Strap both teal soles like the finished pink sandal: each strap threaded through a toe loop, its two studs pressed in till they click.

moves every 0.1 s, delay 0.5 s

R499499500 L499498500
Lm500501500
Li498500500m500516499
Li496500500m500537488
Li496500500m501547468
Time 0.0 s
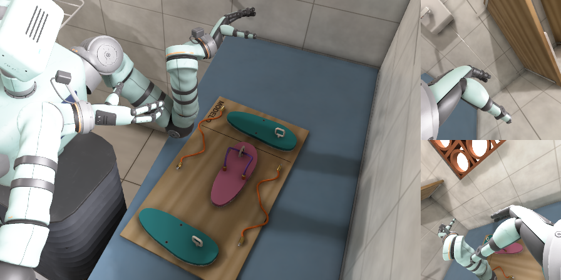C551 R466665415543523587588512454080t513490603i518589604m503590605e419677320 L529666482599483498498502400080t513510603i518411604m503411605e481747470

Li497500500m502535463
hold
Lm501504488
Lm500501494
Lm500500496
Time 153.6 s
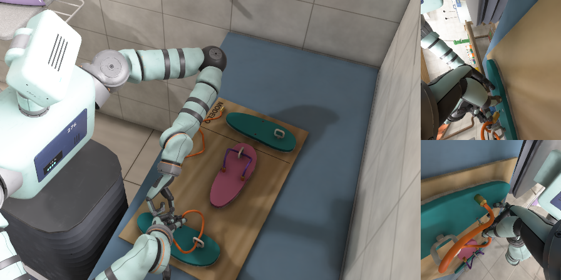C551 R486755392572541556431536563000t514535606i513550606m505537557e411740318 L475762398537564432588500547009t513476604i513445606m505464563e504715503

hold
R499500500
hold
R499501501
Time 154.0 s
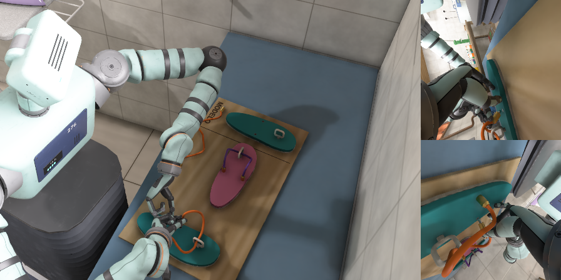C551 R486755392573538557432536563000t514535606i513550606m505537557e409742319 L475762398537564432588500547009t513476604i513446605m505464563e504715503

R499502501
R499502500
R499501500 Li500499501
R499501500
hold
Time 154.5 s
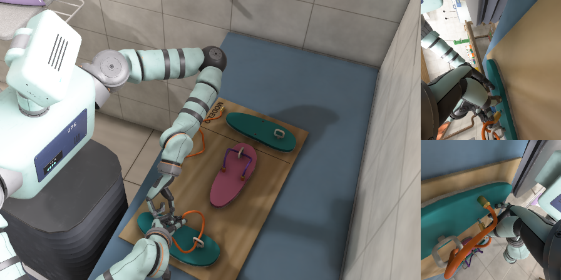C551 R486756392573538557432536563000t514535606i513550606m505537557e409742319 L475762398537564432588500547009t513476604i513446605m505464563e504715503

hold
Rm500500501
hold
hold
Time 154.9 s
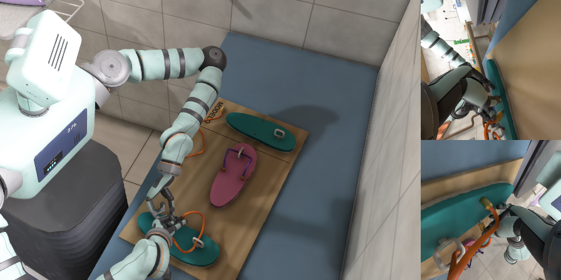C551 R486757392573538557432536563000t514535606i513550606m505537557e409743319 L475762398537564432588500547009t513476604i513445605m505464563e504715503

R498500499499500501500m500500501 Li500500499
R498500498499500503500
R498499498500500506500
R498498498500500508500
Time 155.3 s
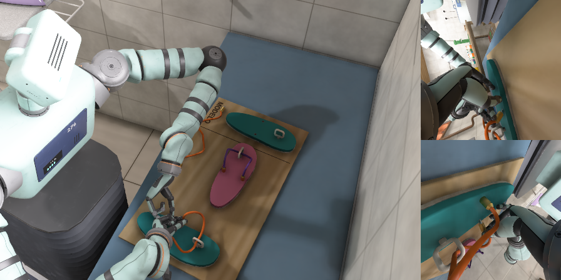C551 R486757392573538557432536563000t514535606i513550606m505537557e409743319 L475762398537564432588500547009t513476604i513445606m505464563e504715503

R497498498499500509500
R497497497499500510500
R498497497499500511500 Li500500501
R499497498500500511500
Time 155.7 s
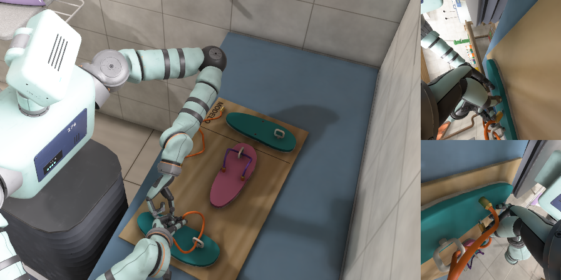C551 R486757392572541557430534563000t514535606i513550606m505537558e409742319 L475762398537564432588500547009t513476604i513445605m505464563e504715503

R499497499500500510500i502489497
R498497499499500510500
R498497498499500510500e509487500
R499497498500500510500
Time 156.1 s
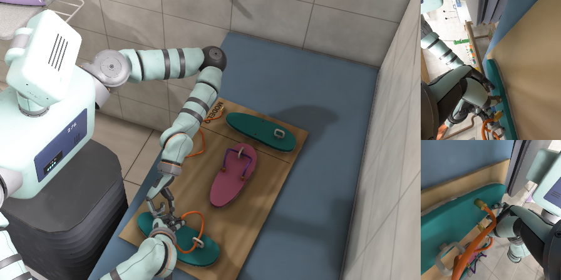C551 R485757391565551556426524563000t514536606i513550606m505537558e412738318 L475762398537564432588500547009t513476604i513445605m505464563e504715503

R499498498500500509500m500500499
R499498499499500508500
R499498499499500506500
R498499500500500504500
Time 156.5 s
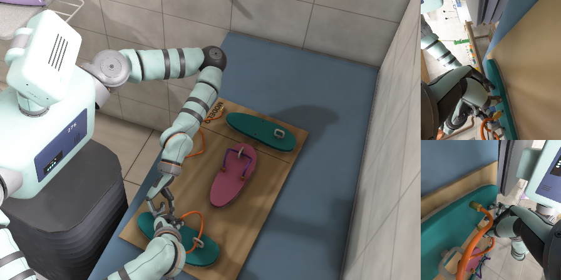C551 R485756390556561556423512563000t513536606i513548606m505537558e416734319 L475762398537564432588500547009t513476604i513445606m505464563e504715503

R498499500
hold
Li500500499
hold
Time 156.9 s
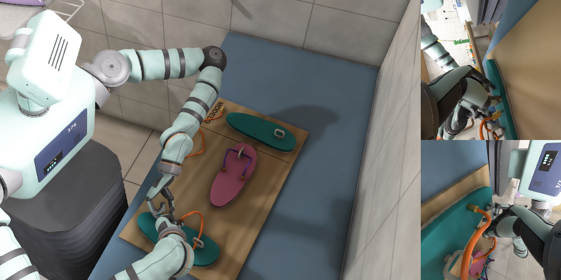C551 R485756389547569555422502563000t513536606i514548606m505537558e420729319 L475762398537564432588500547009t513476604i513445606m505464563e504715503

hold
hold
L499497501t500502500i500497500
L499495501500501500500
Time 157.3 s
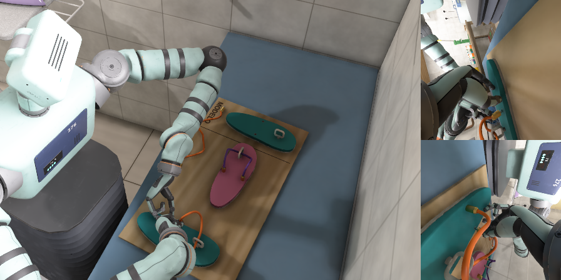C551 R485756389546570555423500563000t512536605i514548606m505537558e420729319 L475762398537564432588500547009t513476604i513445605m505464563e504715503

L501493502500503501500
L503492503500505502500
L501495502500507504500
L502496500500506504500
L498498495499506504500
L500499498499505503500e497428441
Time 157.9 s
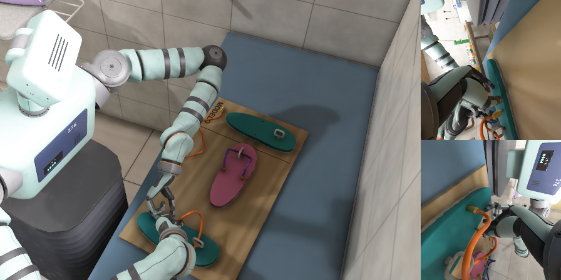C551 R485756389546570555423500563000t512536605i514548606m505537558e420729319 L475762398536564432588500547011t513478604i513443605m505464563e504714503

L514496504500505502500e487431446
L520494505500509503500e488460463
L514497503501512505500e495487477
L510500500501511505500e501503486
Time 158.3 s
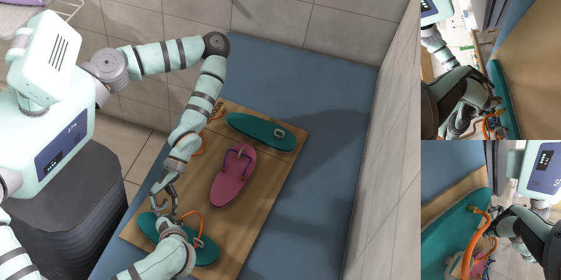C551 R485756389546570555423500563000t512536605i514548606m505537558e420729319 L477760399527565429592505539013t513478604i513442605m505464563e506697499

L507500496500508504500e503507491
L504500493500504502500e503508491
L502499491e502506492
L501499491e502507492
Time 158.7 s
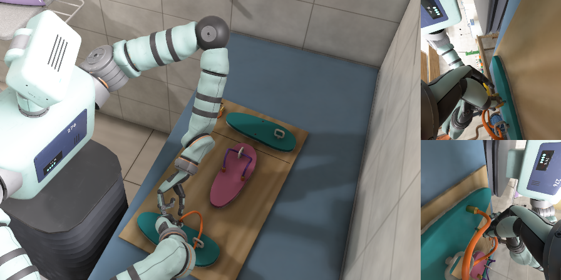C551 R485756389546569556422500563000t512536605i514547606m505537558e420729319 L481758398516564425595510529013t513478604i513442605m505464563e503671479

L500500493500500500500e503509496
L501499495e503508499
Rt501513496i501490496m500500499 L500499497e502505500
Rt502514495i502489496m500500498 Le502505501
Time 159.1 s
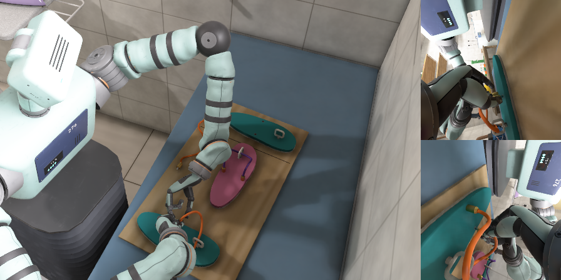C551 R485756389546570555423500563000t512536605i514547606m505537558e420729319 L485759397502565424597516517013t513478604i513442605m505464563e503673475

Rt502516495i502488496
Rt502514495i502489496m500500498
Rt501512496i500491497m500500499
hold
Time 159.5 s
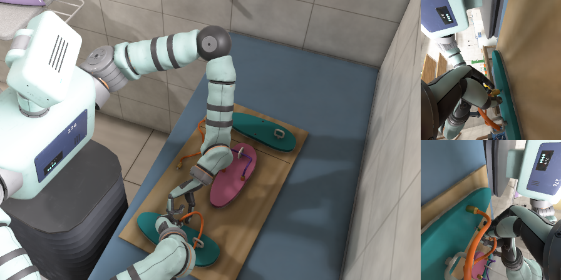C551 R485756389546570556422500563000t512536605i514547606m505537558e420729319 L486759393502565424597516517013t513478604i513442605m505464563e504675474

Ri501491497m500500501
Rt502513496i502490496
Rt502514496i502489496m501500500
Rt502515495i502488495m500500499
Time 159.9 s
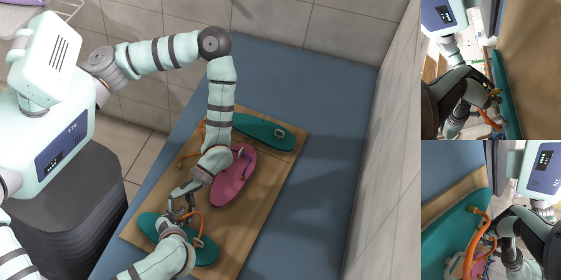C551 R485756389546570555422500563000t512537605i514547606m505537556e420729319 L486759393502565424597516517013t513478604i513442605m505464563e504676475

Rt501511497i501491497
Rm500499500
hold
Rm500499501
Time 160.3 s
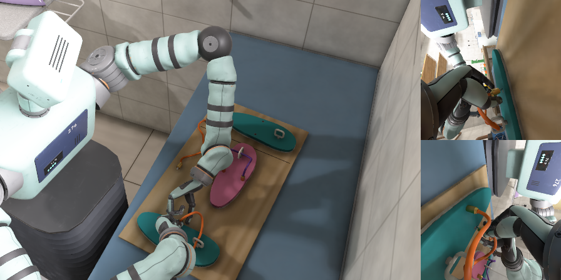C551 R485756389546570555422500563000t512537605i513547606m505537556e420729319 L486759393502565424597516517013t513478604i513442605m505464563e504676475

hold
L498500501
L498502501t500496500i500501500e502507502
Lt500495500i500503500e502506501
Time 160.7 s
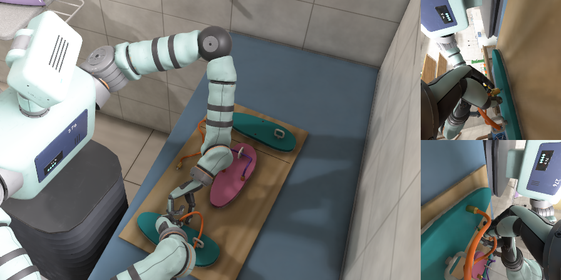C551 R485756389546570555422500563000t512537605i513548606m505538556e420729319 L486759393502565424597516517013t513478604i513442605m505464563e504676475

L499499501t500495500
Lt500496500i500503500
Lt500496500i500503500
Lt500496500i500503500
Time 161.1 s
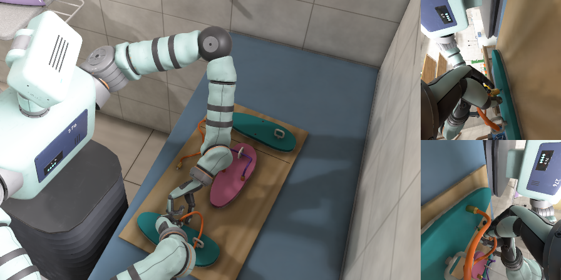C551 R485756389546570555422500563000t512537605i513547606m505537556e420729319 L485760393502565424597516517013t513478604i513442605m505464563e504676475

Lt500496500i500503500
Lt500496500i500503500
Lt499501500i500504501
Lt500495498i500503499m500500499
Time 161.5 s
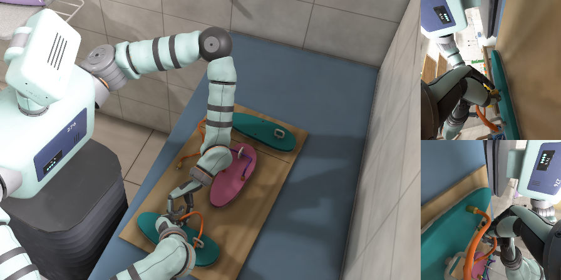C551 R485756389546570555422500563000t512537605i513547606m505537556e420728320 L485760394502565424597516517005t513473604i513445605m505464563e505677476

Lt501489496i502509497m500500498
Lt502483493i503513494m500500497
hold
Lt501484494i501513495m500500497
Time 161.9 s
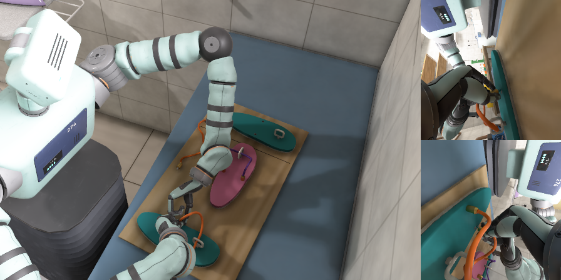C551 R485756389546570555422500563000t512537605i513547606m505537556e420728320 L485760394502565424597516517002t513470605i513448605m505464563e505677476

Li501513495
Lm500500497
hold
Rt502511497
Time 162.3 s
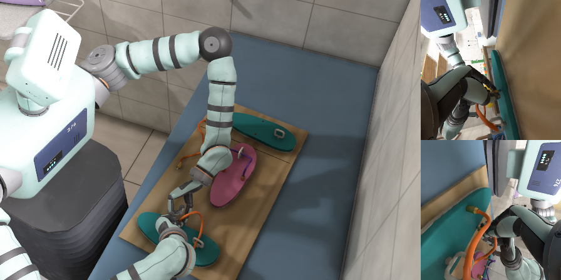C551 R485756389546570556422500563000t512537605i513548606m505537556e420728320 L485760394502565424597516517000t513469604i514450605m505464560e505677476

Rt502505498i501495498m500500502 Lm500500497
Rt501495500i500501499m500499503
R499498500t501489499i500505499m500500503 Le501503500
R498497499t500489499i499505500
R497496498t500492499i499505500m500500502 Lm500499499e502506503
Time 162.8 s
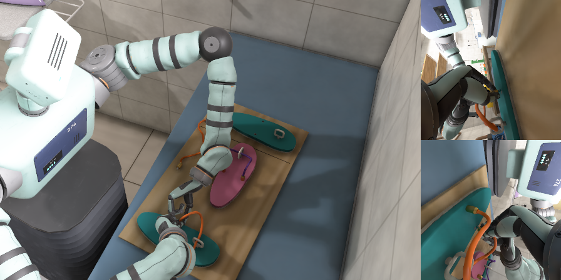C551 R485756389546570556422500563000t512537605i513548606m505537556e420728320 L485760394502565424597516517000t513468604i513450605m505463557e505677476

R497496497i499502500m500500502
R496496495t500499500 L499498500e501503501
R496495494m500500501 L499497500501500499500e501504501
R496496496 L498498500502500497500
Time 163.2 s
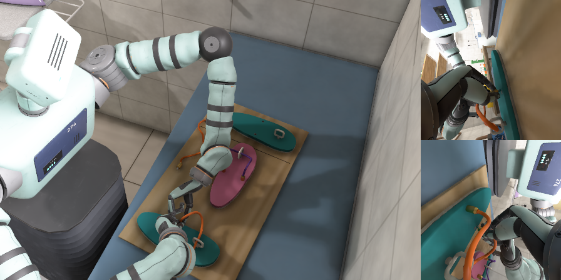C551 R485756389546570555422500563000t513533605i514549605m505537559e420729320 L485760393502565424597516517000t513468604i513450605m505463554e505678476

R497497497m500499501 L498498499503500495500
L498497498505500493500
L498497498506500491500
L498497498507500491500
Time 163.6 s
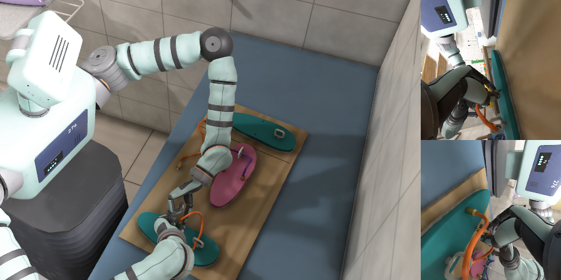C551 R484755388546570555423500563006t512526604i513553605m505537561e419728318 L485760393502565424597516517000t513468604i513450605m505462553e505679478

L497497498507500491500
L497498498507500491500
L498498498506500491500
L498498499506500492500
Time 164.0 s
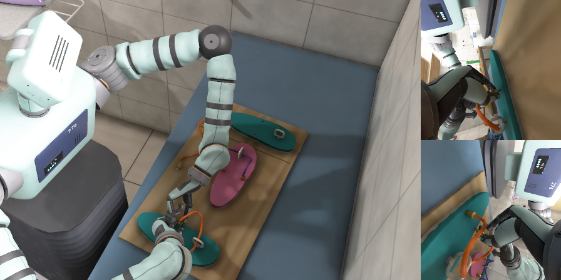C551 R483754386546570555423501563006t512526604i513553605m505537562e418728317 L485760393507569428598508517000t513468604i513450605m505462553e504676476

L498497499505500493500
L498498499504500494500
L498498500503500496500
hold
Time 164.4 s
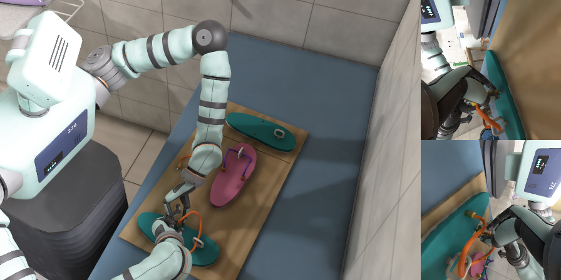C551 R483754386546570556422500563006t512526604i513553605m505536563e418728317 L485759392517574435598493517000t513468604i513450605m505462553e501668470

L499499500
hold
hold
hold
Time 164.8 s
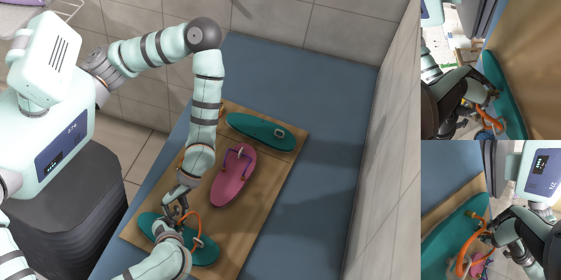C551 R483754386546570556422500563006t512526604i513553605m505536563e418728317 L485759392525577441597481516000t514468604i513450605m505462553e497662465

hold
hold
R499498501
hold
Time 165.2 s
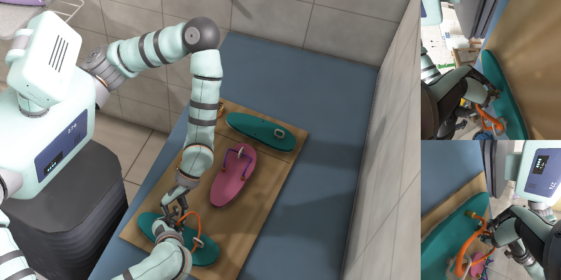C551 R483754386546570556422500563006t512526604i513553605m505536563e418728317 L485759392526577442597480516000t514468604i513450605m505462553e496662464

hold
R499499501
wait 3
L499498501498500499500
L499499502496500499500
L499500503494500499500
L500500503492500499500
L500499503491500499500
L499499503492500498500
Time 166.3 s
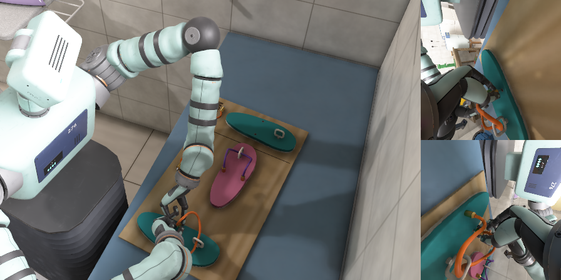C551 R483754386546570556422500563006t512526604i513553605m505536563e418728317 L485759392526577442597480516000t514468604i513450605m505462553e496662464

L499499503492500498500
L499499502494500499500
L500499502496500499500
L500500501
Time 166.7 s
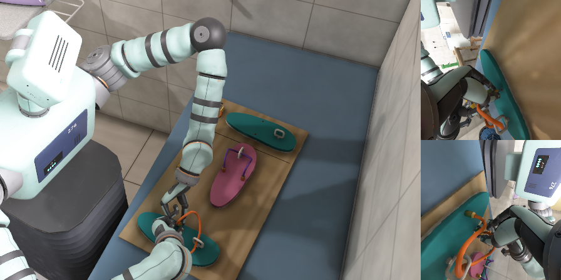C551 R483754386546570555423500563006t512526604i513553605m505536563e418728317 L485759392527570434596480518000t514468604i513450605m505462553e500667471

L499501500499501500500
L498502500
Lt500486495i502514495
L499501501
